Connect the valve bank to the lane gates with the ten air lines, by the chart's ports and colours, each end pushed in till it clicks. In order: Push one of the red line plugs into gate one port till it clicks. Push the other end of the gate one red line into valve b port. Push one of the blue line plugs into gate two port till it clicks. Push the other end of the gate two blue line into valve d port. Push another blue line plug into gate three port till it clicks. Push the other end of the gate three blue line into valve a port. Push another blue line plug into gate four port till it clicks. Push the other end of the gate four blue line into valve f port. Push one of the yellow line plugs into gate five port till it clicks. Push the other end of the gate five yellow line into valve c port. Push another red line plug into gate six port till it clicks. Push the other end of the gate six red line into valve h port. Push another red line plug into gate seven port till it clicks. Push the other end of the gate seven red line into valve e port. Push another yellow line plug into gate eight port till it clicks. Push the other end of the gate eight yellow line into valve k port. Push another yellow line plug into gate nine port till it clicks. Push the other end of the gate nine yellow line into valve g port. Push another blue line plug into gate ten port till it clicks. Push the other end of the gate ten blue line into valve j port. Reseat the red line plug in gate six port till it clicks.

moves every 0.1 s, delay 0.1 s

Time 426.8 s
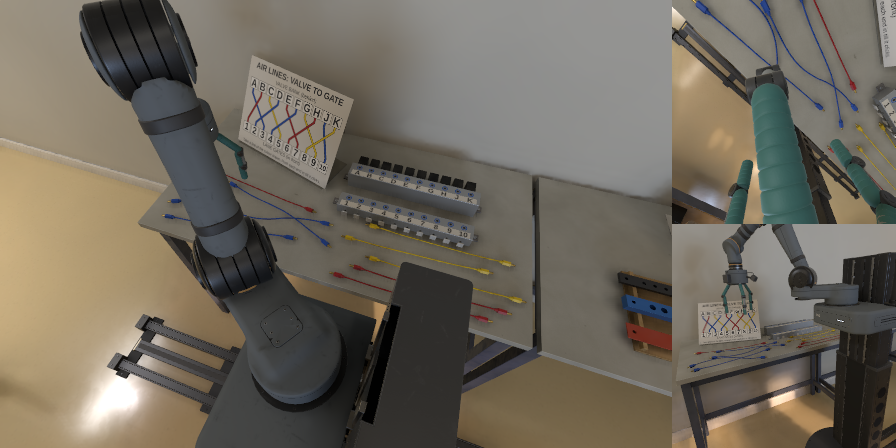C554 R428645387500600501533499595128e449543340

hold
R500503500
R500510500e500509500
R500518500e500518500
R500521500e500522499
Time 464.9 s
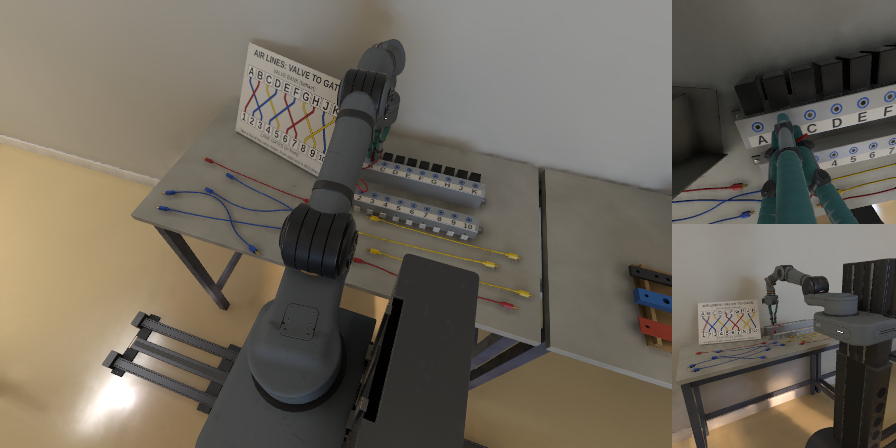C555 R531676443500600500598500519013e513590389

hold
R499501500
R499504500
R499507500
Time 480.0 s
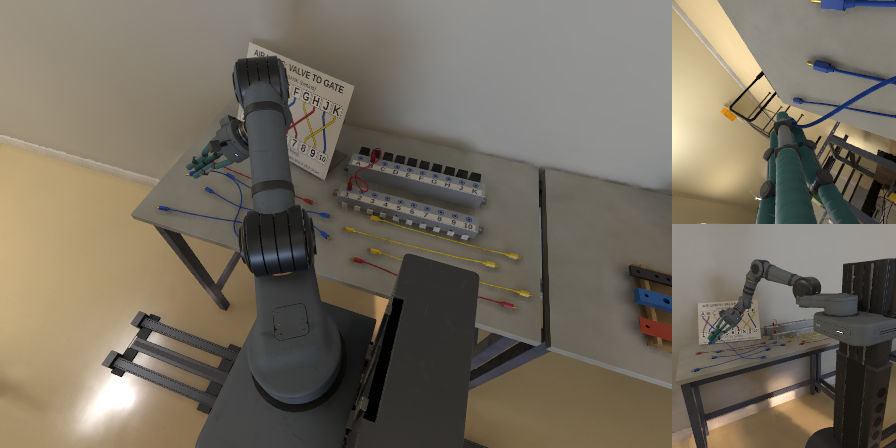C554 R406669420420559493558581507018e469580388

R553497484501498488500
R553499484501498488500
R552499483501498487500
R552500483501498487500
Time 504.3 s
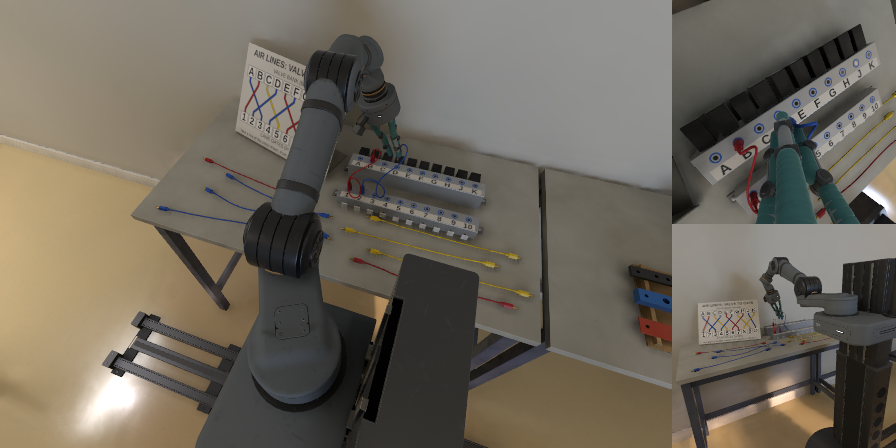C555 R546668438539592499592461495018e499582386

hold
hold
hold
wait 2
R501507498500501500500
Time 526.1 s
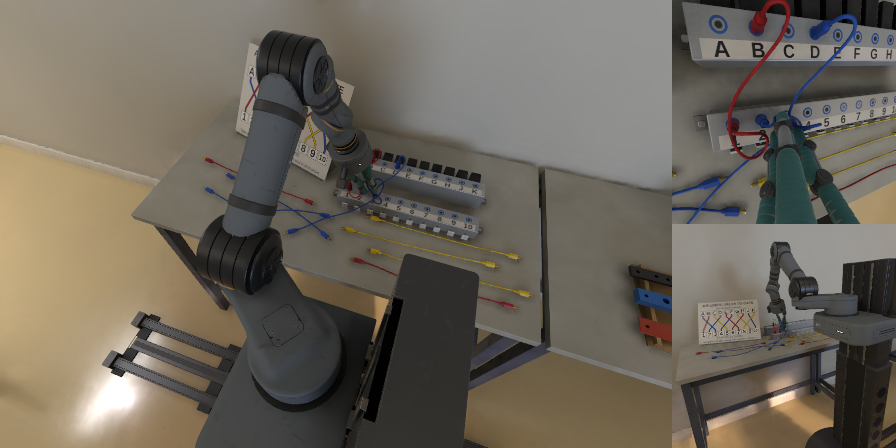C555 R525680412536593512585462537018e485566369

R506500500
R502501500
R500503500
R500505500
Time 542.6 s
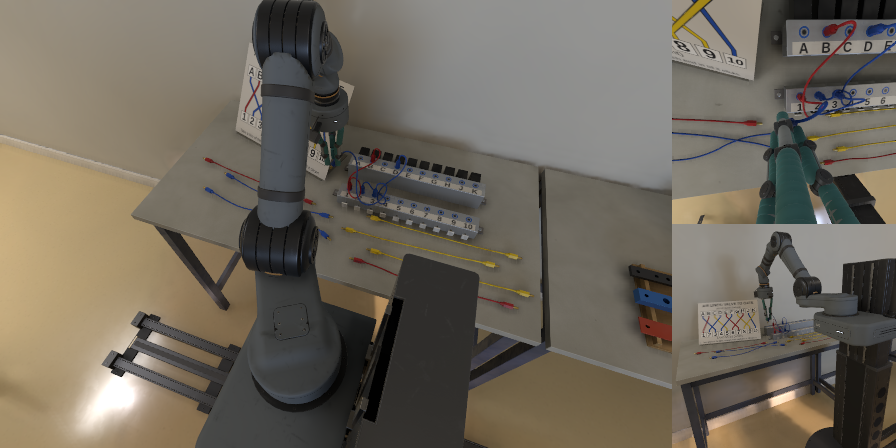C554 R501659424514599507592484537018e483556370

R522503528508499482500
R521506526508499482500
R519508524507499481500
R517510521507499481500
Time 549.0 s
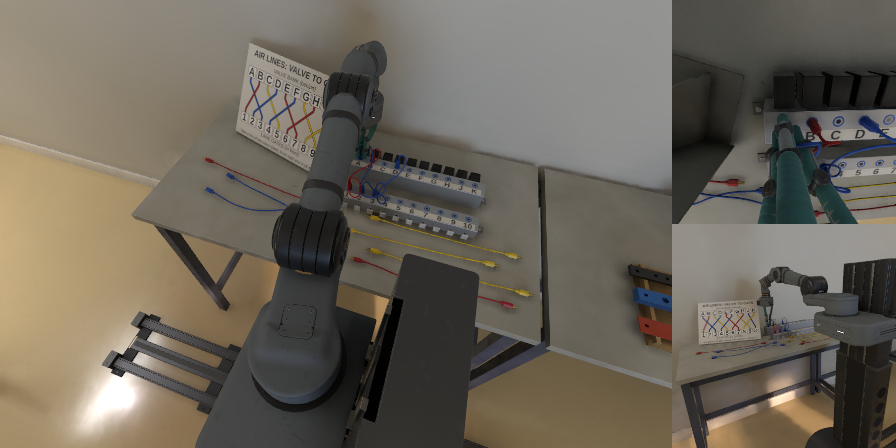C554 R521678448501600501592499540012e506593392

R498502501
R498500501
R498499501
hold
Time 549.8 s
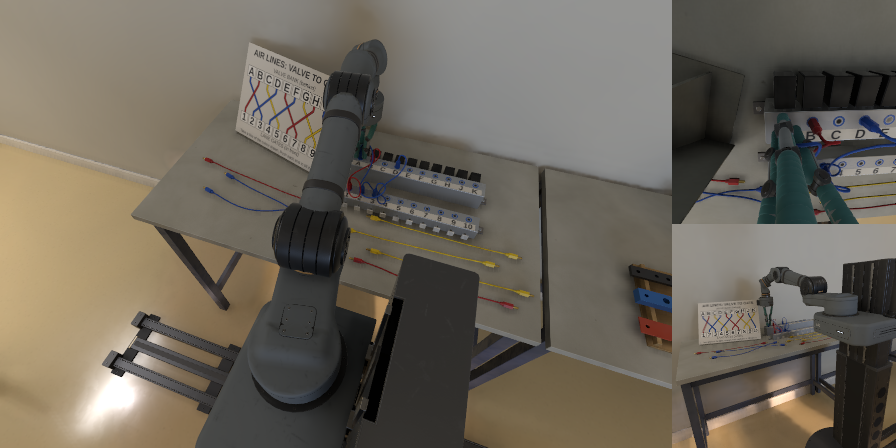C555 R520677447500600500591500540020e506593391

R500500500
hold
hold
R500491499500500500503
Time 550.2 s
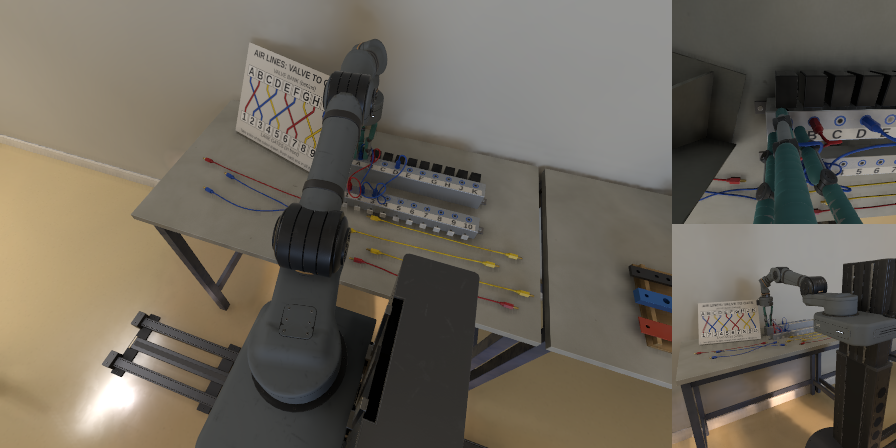C555 R520677447500600500591500540027e507593391

R500474498
R496462496501501501500
R490459493501503504500
R483467492500506508500
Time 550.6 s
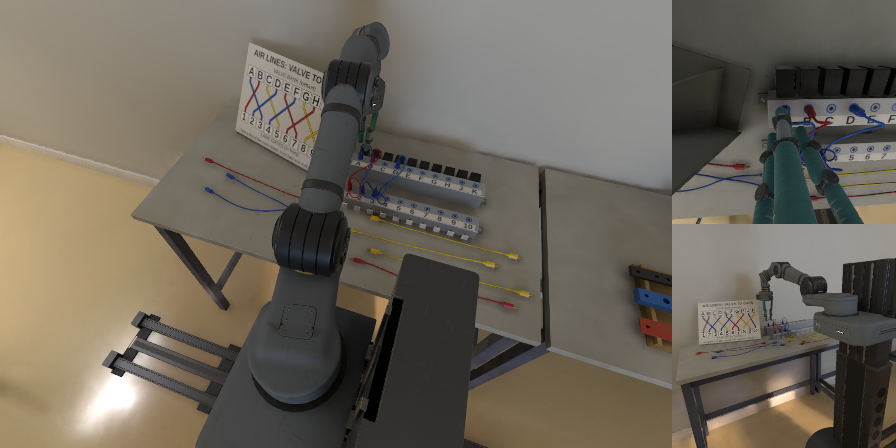C554 R518663445497600501592502538030e506583388

R479480493500509511500
R474491493501511514500
R469495493502512515500
R464496491502511515500
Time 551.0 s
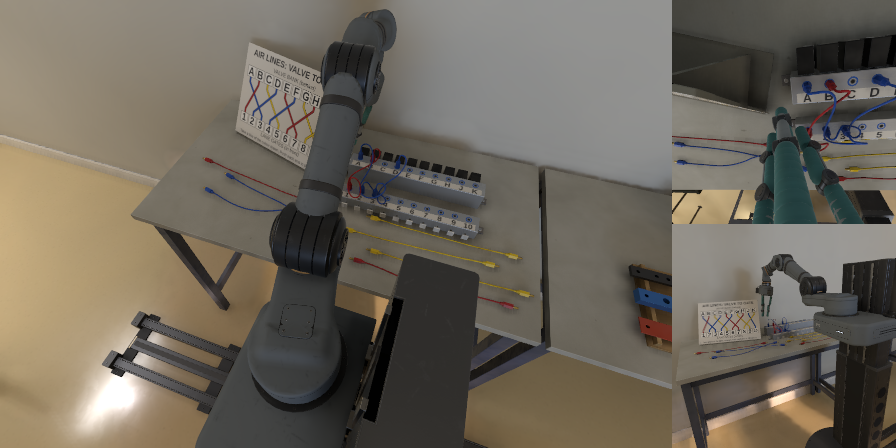C555 R507657442478597505595520524030e506574383

R460499490501511515500
R458502491501511515500
R455504491502511514500
R453506489502511514500
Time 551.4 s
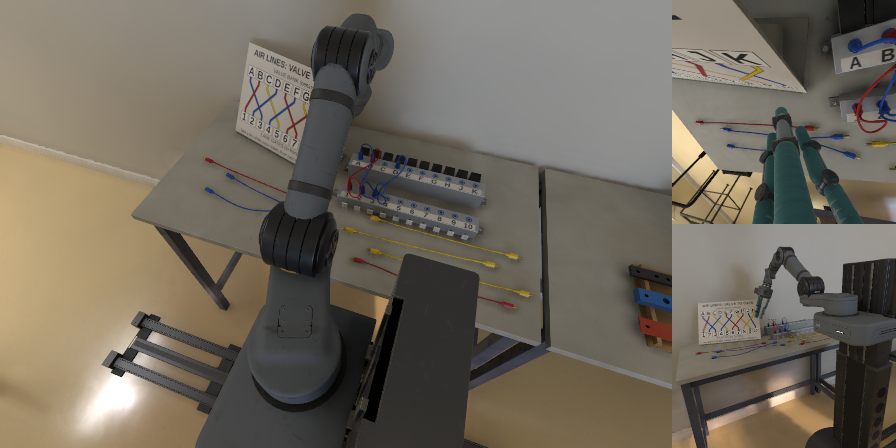C555 R488658438459590514591540509030e501566378

R451509488502511515500
R451511490502511515500
R451512491501511515500e488499499
R451514491501511515500
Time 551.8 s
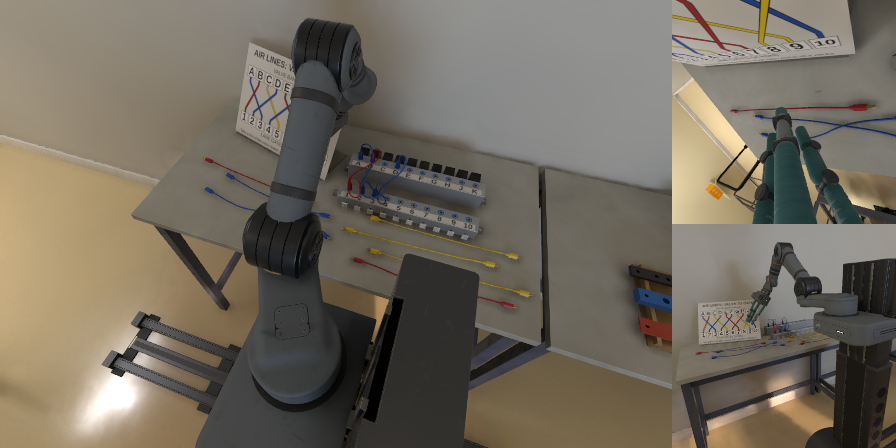C554 R466662433443579524580560495030e495564375

R453516490502511515500
R454517491502511514500
R455518492502511514500
R458520493502511515500
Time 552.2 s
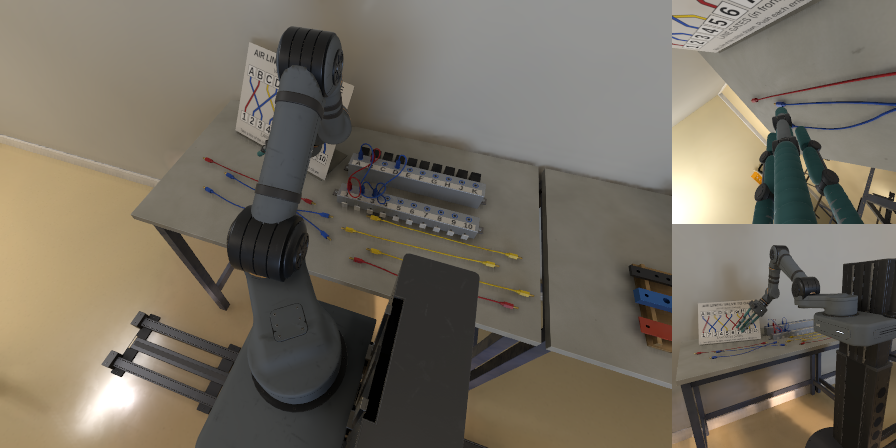C554 R446670429433564537564576485030e488570378

R463521495502512515500
R467521496502512514500
R471522497502511514500
R477523499502511513500
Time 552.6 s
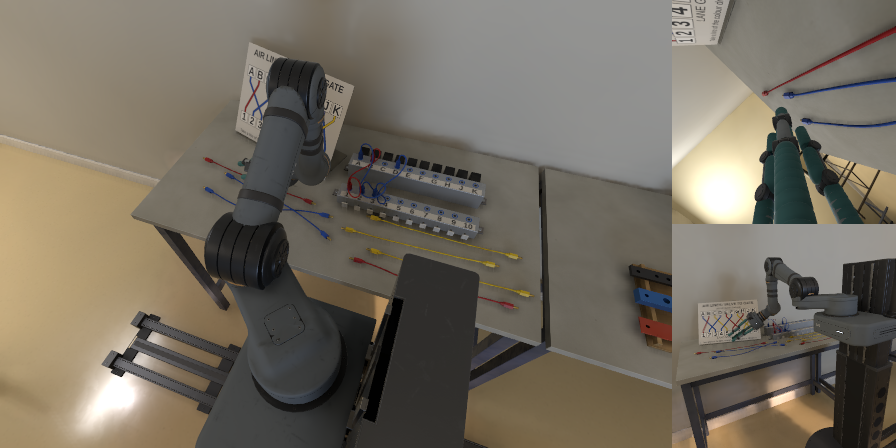C554 R430680427428547550542588478030e482587383

R482525501502509511500
R487521501502506508500
hold
R499502500
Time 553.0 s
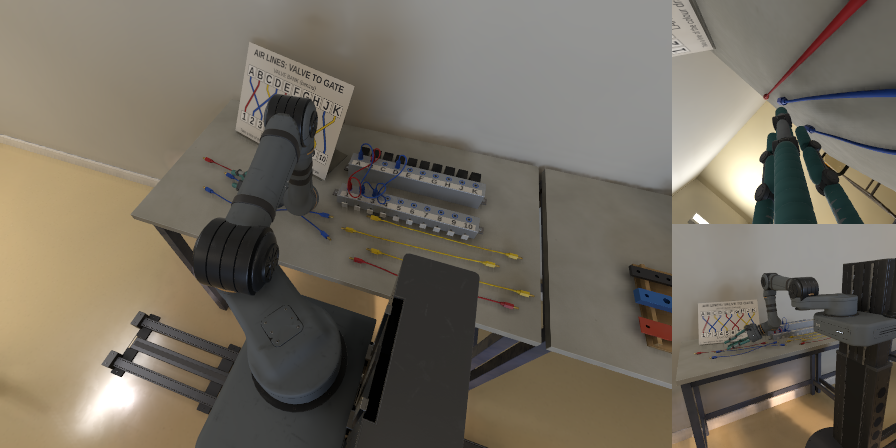C555 R425688427428537558529593477030e478602385

hold
R500500500
hold
hold
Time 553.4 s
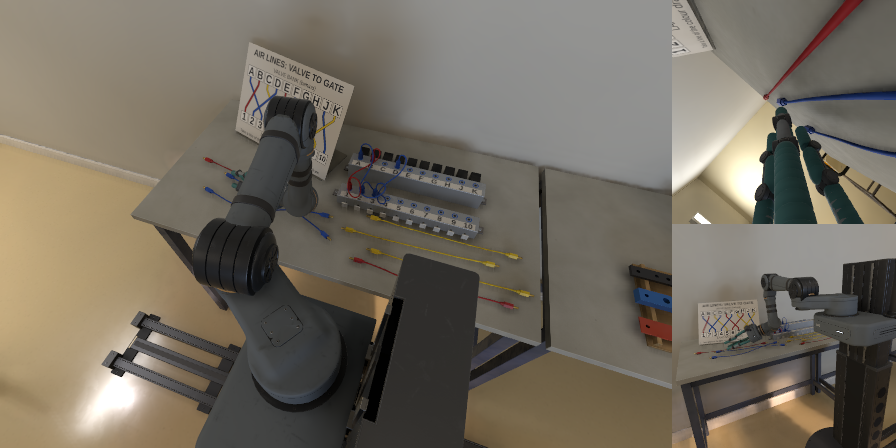C555 R425688427428537558529593477030e478602385

R499499501
hold
hold
hold
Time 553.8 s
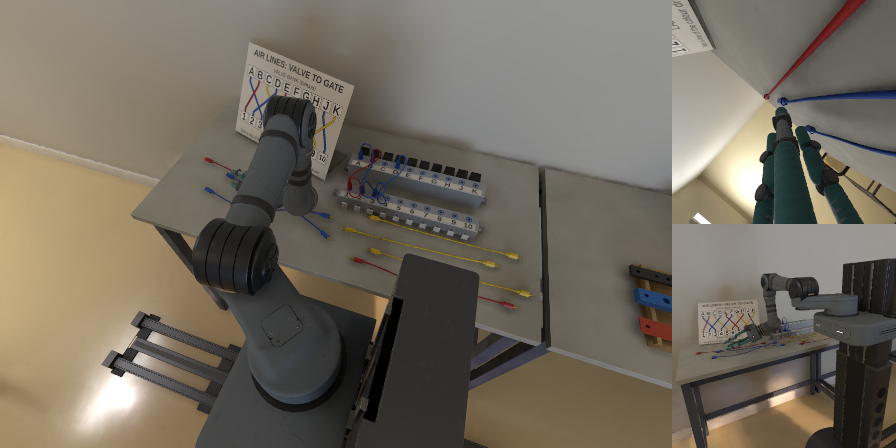C555 R424687428428537558529593477030e478601385

hold
R490502511499497500497
R481506522499494500500
R481511522499494499500
R487512516
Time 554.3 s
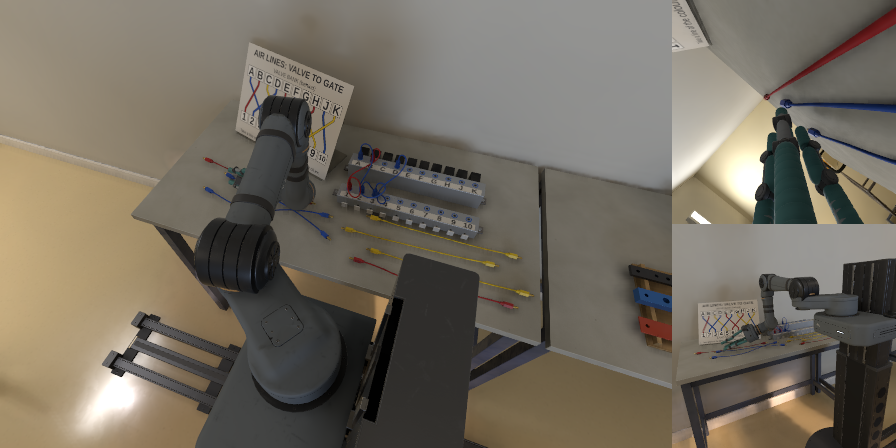C555 R419689434424538553531593478027e473604387

R493509508
R498507502
R498504502
R497502504500500500497
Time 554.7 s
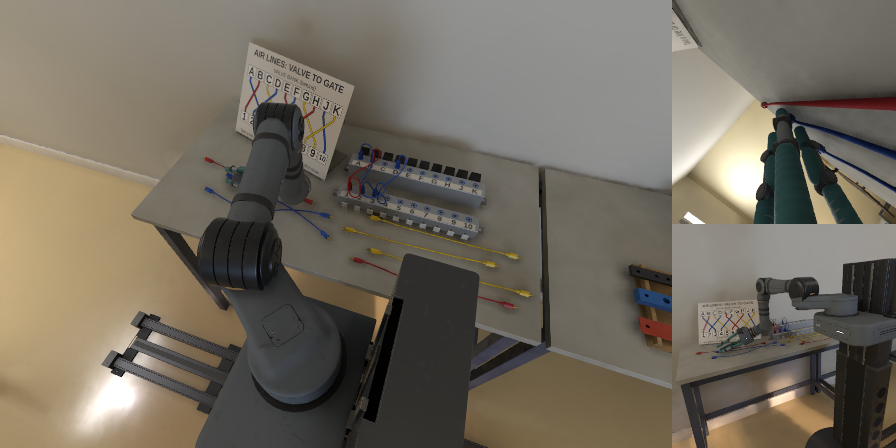C554 R417693437424538552531592478027e471607388

R496502503
R497502501500500500495
hold
R499501500500500500479
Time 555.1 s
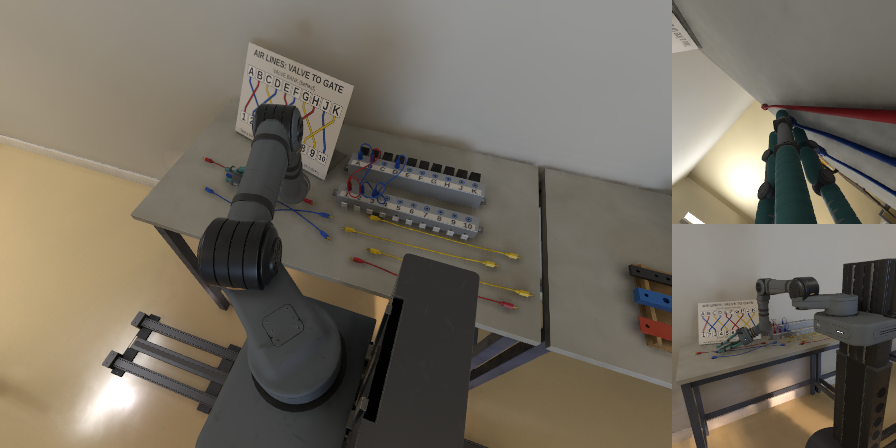C554 R416693438424538553531592478021e470608388

hold
hold
hold
hold
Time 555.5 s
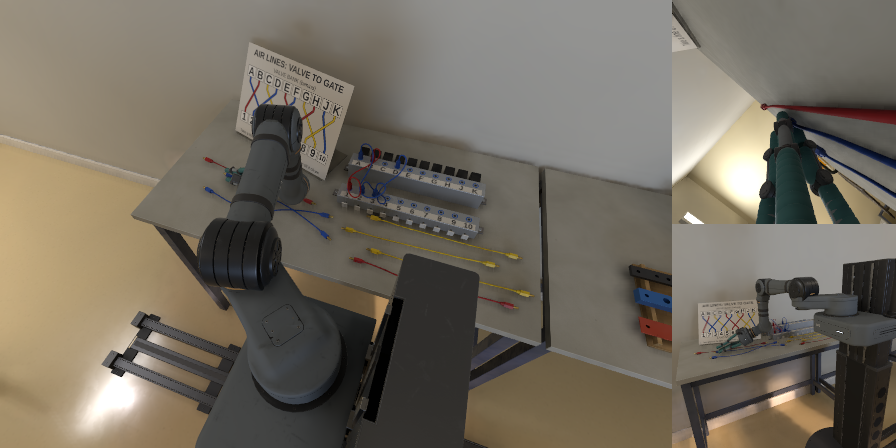C555 R416693438424538552531592478018e470608388

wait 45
R500499500
R500494500
R500488500
R500481500
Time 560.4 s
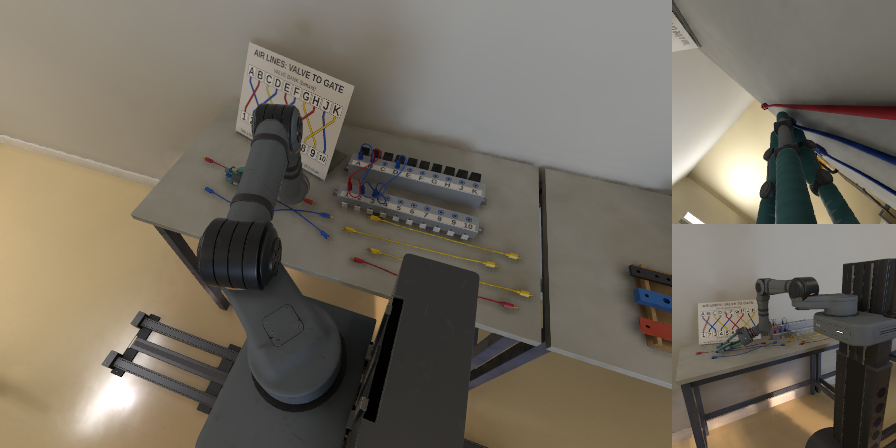C555 R416692438424538552531592478018e470605388

R500478500
R499486500
hold
hold
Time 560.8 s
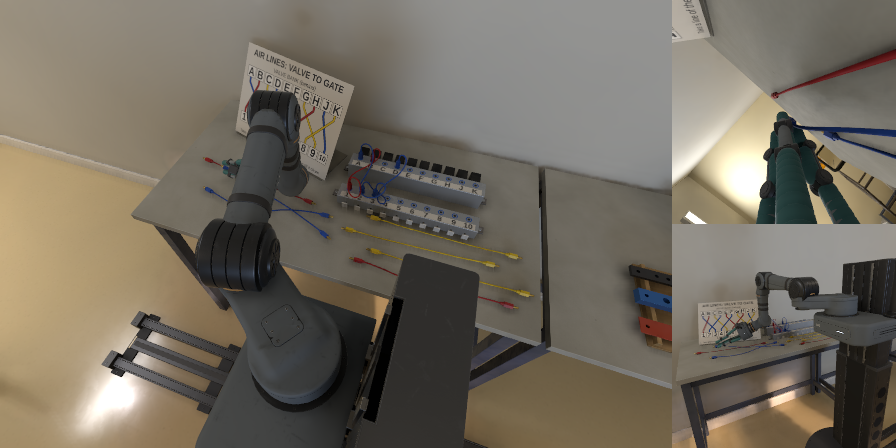C554 R416685438424539552532592478018e470599387

hold
hold
R506486499499498494500
R511473498498496488500
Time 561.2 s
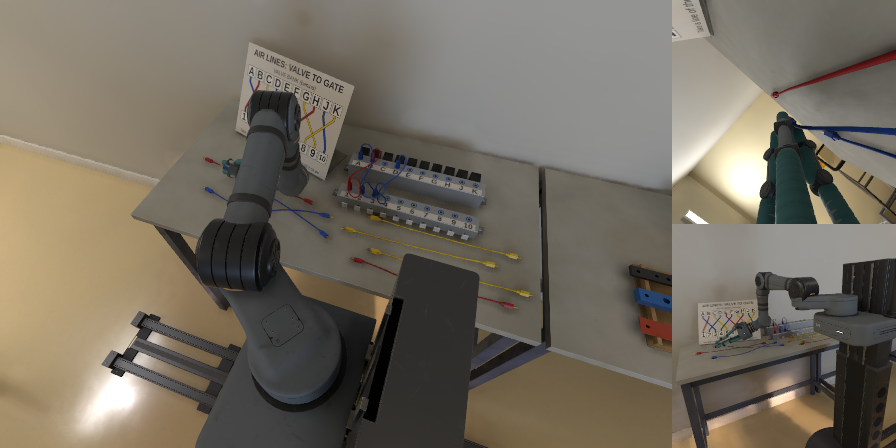C555 R416684438424539552533592478018e470596386

R517471496497494485500
R522476494497493484500
R528480494496493484500
R535481493496493484500
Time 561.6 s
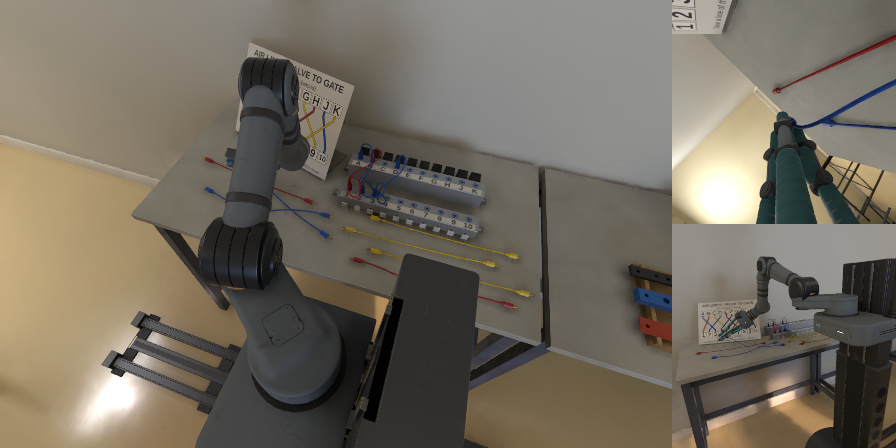C554 R424673436431558544554581478018e473574380

R540483491497493483500
R544485490497493483500
R547487489497493483500
R550488488497493483500
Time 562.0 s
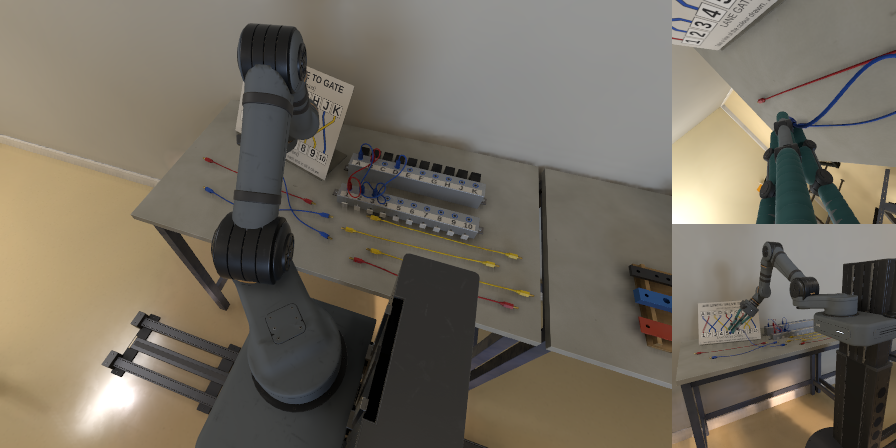C554 R442665432444575535575564482018e479561372

R552490488496494484500
R552492488496494484500
R552494488497494484500
R553495488497494484500
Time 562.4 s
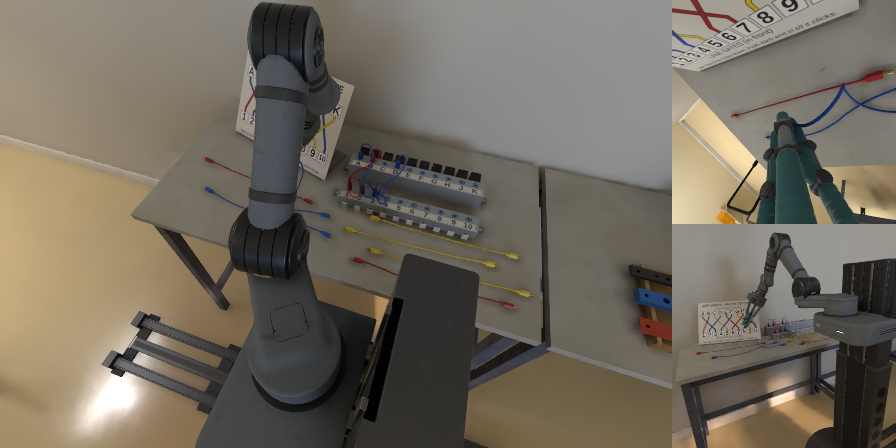C554 R465661427461588527589544487018e485554366

R553496487496494484500
R553498487496494484500
R554500487497494484500
R554501487497494484500
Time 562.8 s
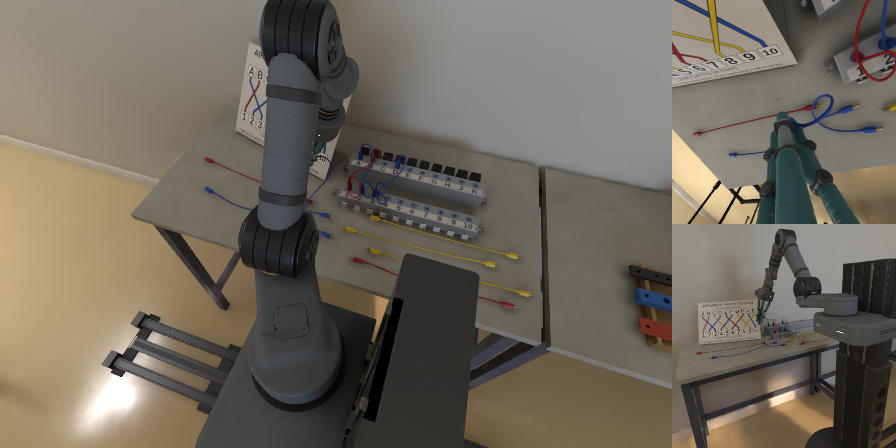C554 R488660421480596520597522494018e490551362

R553502487497494483500
R552504487497494482500
R550507488496494482500
R547509488496493482500
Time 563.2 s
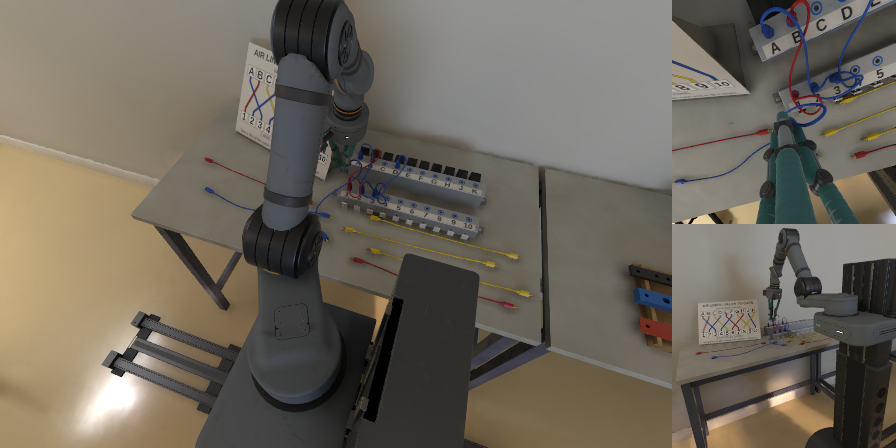C554 R510661415502599516600498503018e493551362

R543510489497493482500
R539512490497494482500
R534515491497494482500
R529517493497495483500
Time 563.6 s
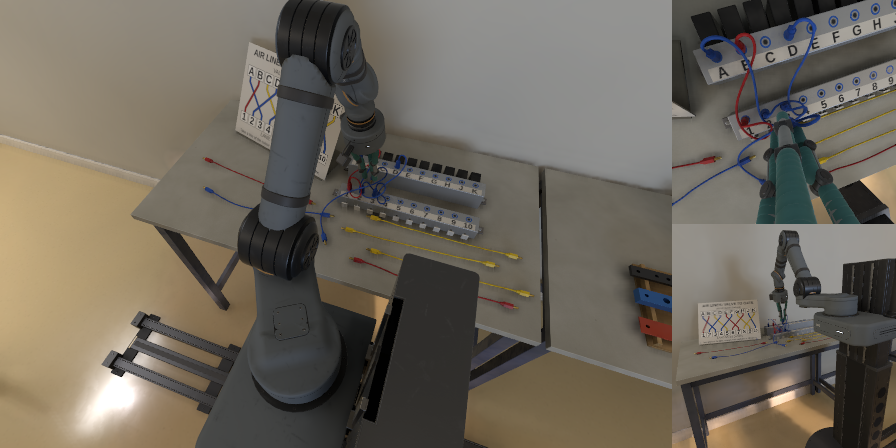C554 R529666411525596512595473513018e493554364

R520519495498497489500
R512519497
R506512499
R502504500
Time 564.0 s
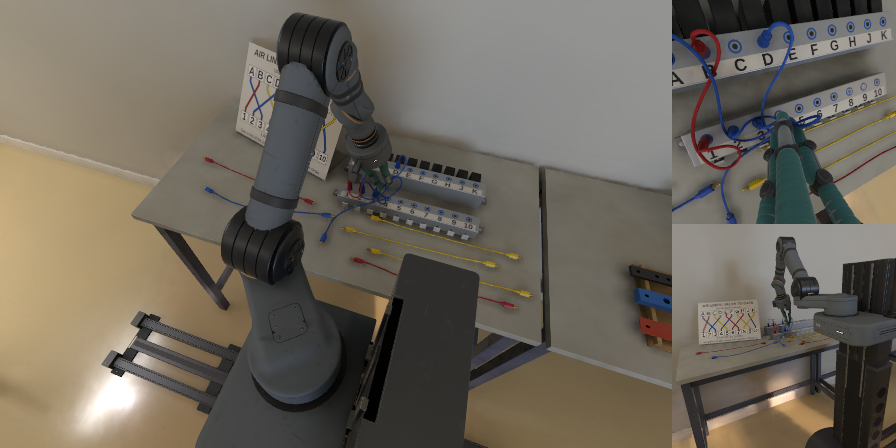C555 R536674409536593511591462518018e493560367

hold
hold
hold
hold
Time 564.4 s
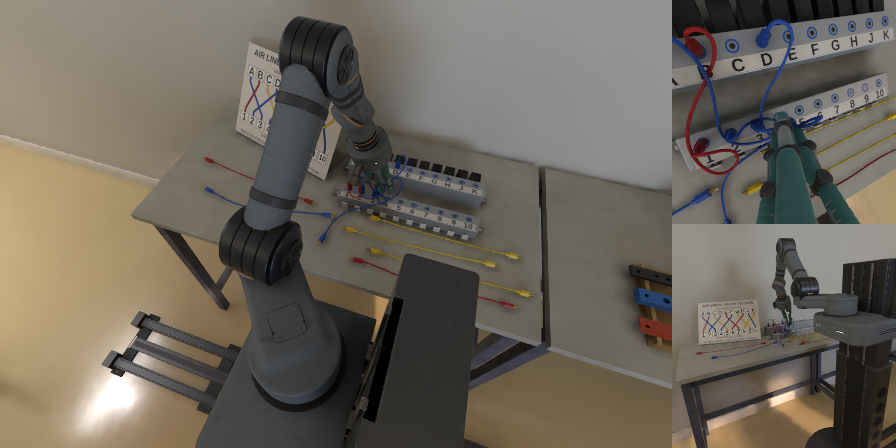C554 R536674409536592512591462518018e493560368

R501504500500500499500
R501509501499500499500
R501511501
R500510500
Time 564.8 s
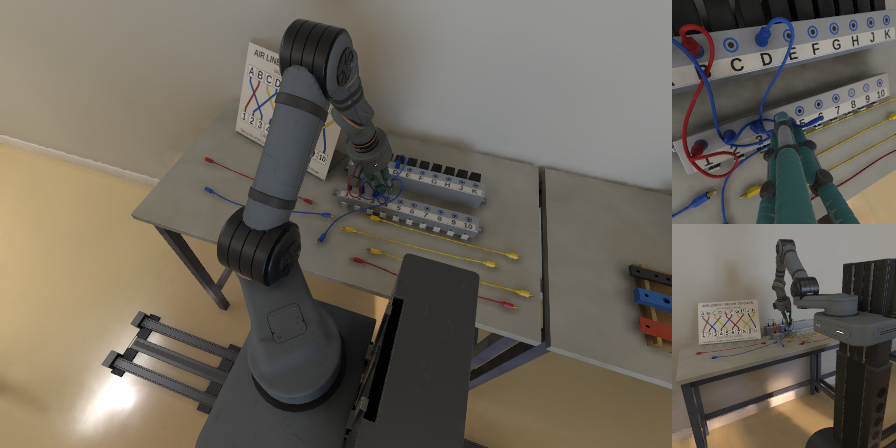C554 R537677409537592511590462518018e493563369

R495506497
R490502494
R487500493
R488500494e493497499
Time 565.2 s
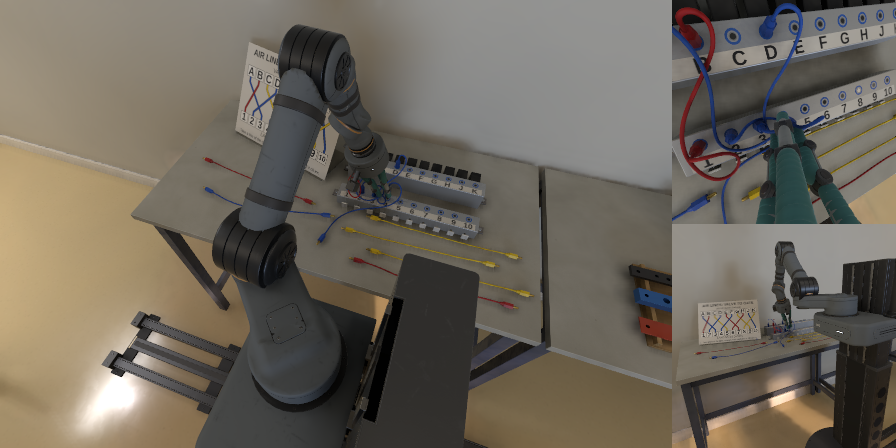C554 R534679408537592511590461518018e491563368

R492500496499500500500
R498499500
R503495502
R507490504
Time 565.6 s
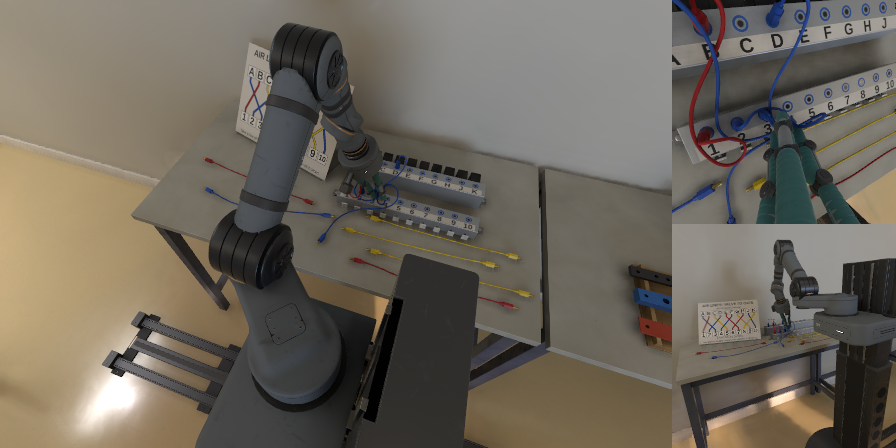C555 R531679406537592510590461519018e490562368

R511490505
R512493506
R508496504
hold
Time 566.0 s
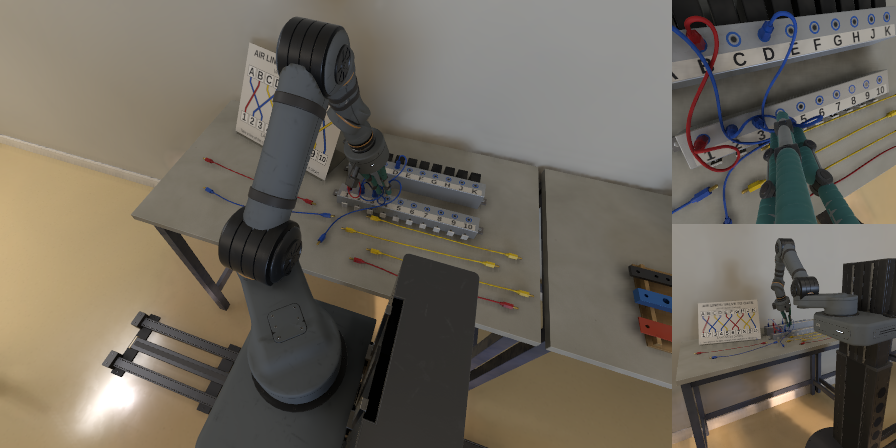C555 R536675409537592510590462519018e493561368

hold
hold
hold
hold
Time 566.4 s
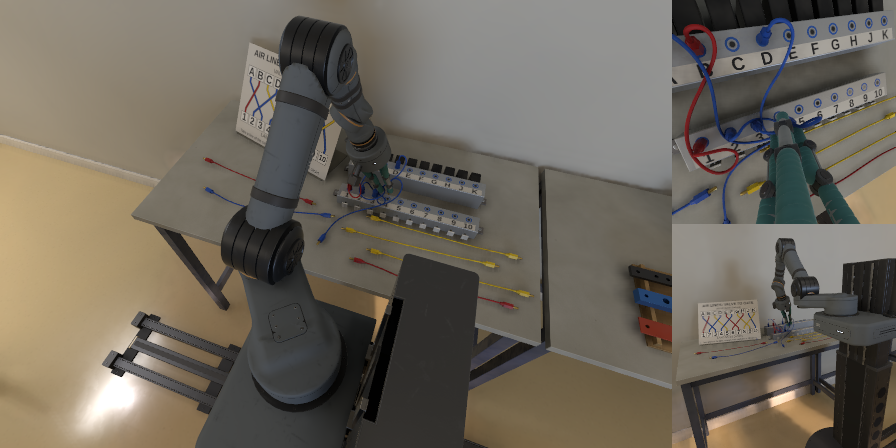C555 R536675409537592510590461519018e493561368

R505504503
R509508505499501499500
R507511504
R501510501
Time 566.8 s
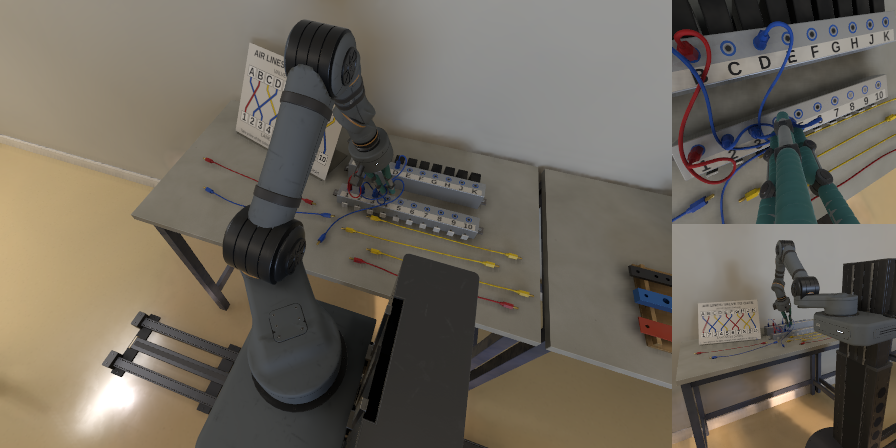C555 R538678410538592509590461518018e495564371

R490506494
R479502487
R474500484
R475500485
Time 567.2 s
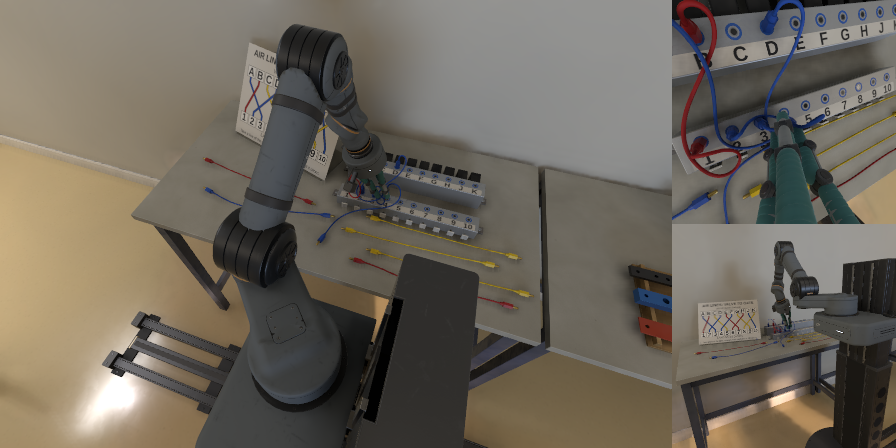C554 R531679406538592510590461518018e489563369

R485500491499500500500
R496498497
R506495503
R513491508
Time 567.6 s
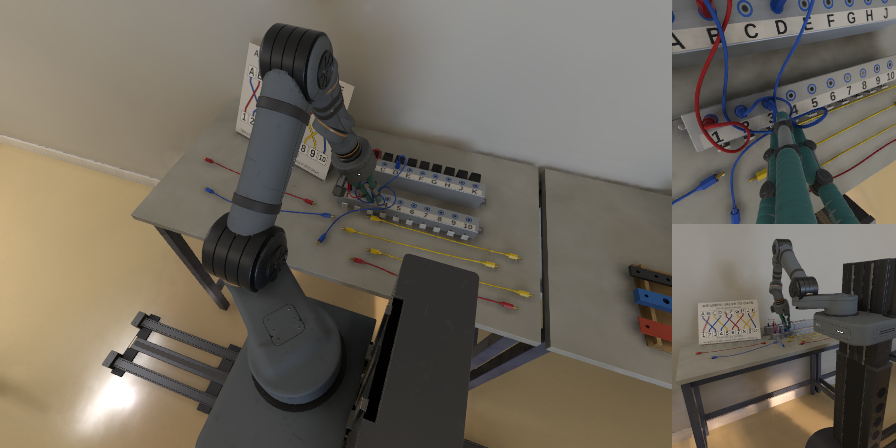C555 R528678404538592509590461518018e487562367

R519490512
R521492513
R514496508
R505499503
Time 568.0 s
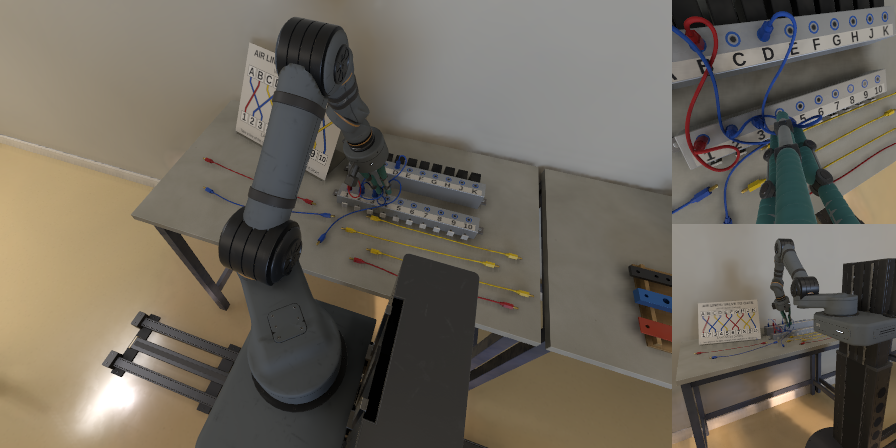C555 R536675409538592509590461518018e492561369

hold
hold
hold
hold
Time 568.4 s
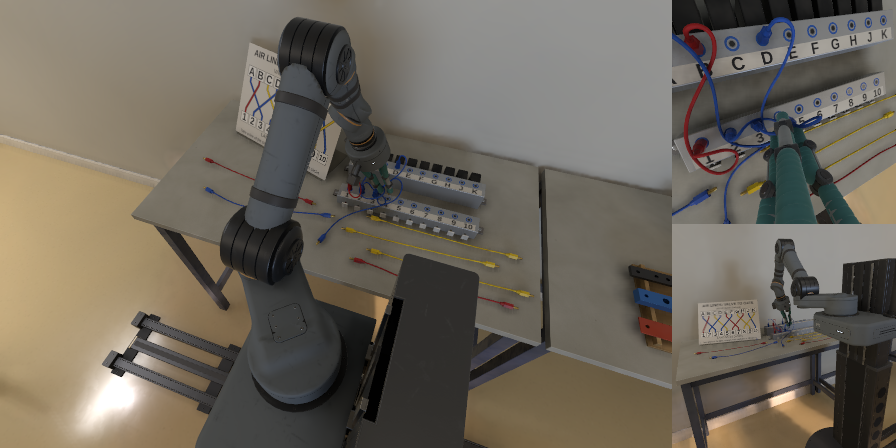C555 R536675409538592509590461519018e493561369

R501506500
R500511500500500501500
R500511500
R500508500
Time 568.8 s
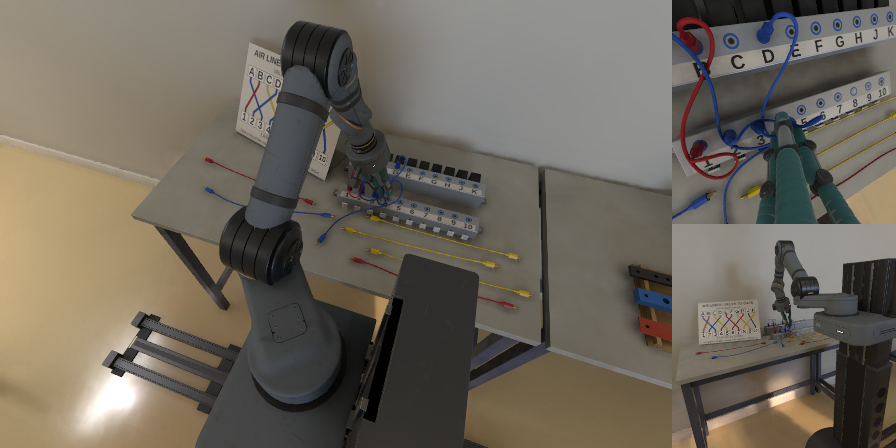C555 R536679409537592509591462519018e493563370

R500506500
R500505500
R500506500
R500507500
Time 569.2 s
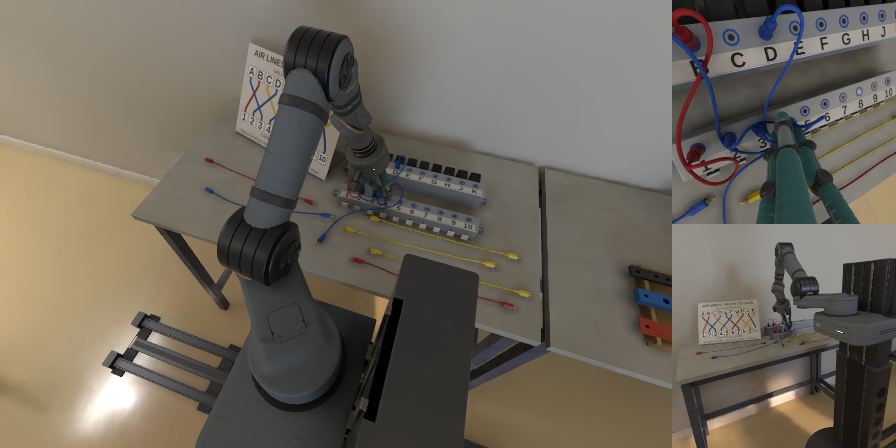C554 R536681409537592509591462519018e494565371

hold
hold
hold
R501500500498500507510
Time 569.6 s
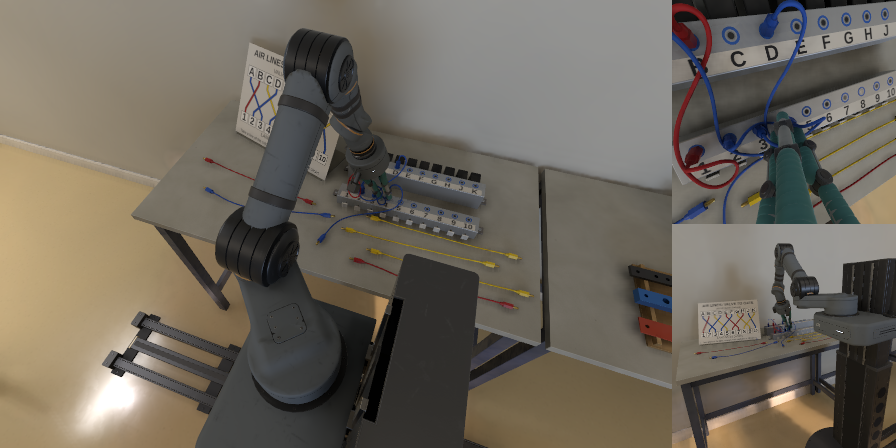C554 R536682409537592509590462519018e494566372

R502499500496500514504
R506499501496500517500
R507501501496500518500
R505501501497500518500
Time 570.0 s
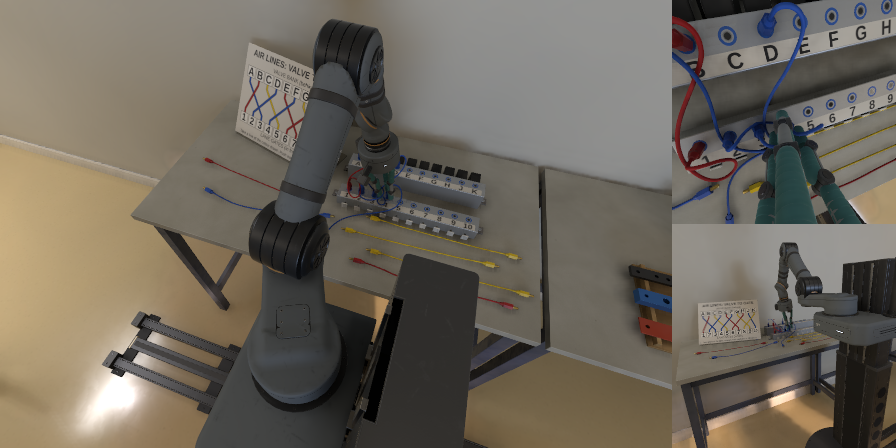C555 R538682409517599503597483520022e509564373

R504501502497499517500
R503500502499499512500
hold
hold
